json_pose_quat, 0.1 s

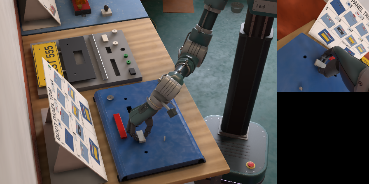R 582 -369 53, 5 1 -100, 50 -86 2, 20, tips 15 27 125, 24 62 125, 6 62 125, -10 43 56, -22 42 51. Base. Camera 1623 -112 1271, -71 -18 -68, -26 97 1
{"arm": {"position": [0.582, -0.369, 0.053], "rotation": [0.001, 0.965, 0.261, 0.028], "gripper": 0.020, "thumb": [0.015, 0.027, 0.125], "index": [0.024, 0.062, 0.125], "middle": [0.006, 0.062, 0.125], "ring": [-0.010, 0.043, 0.056], "little": [-0.022, 0.042, 0.051]}, "base": [0.000, 0.000, 0.000]}

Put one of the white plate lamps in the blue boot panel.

{"arm": {"gripper": 0.005, "thumb": [0.015, 0.031, 0.124], "index": [0.024, 0.060, 0.125], "middle": [0.006, 0.060, 0.125], "ring": [-0.010, 0.044, 0.056]}}
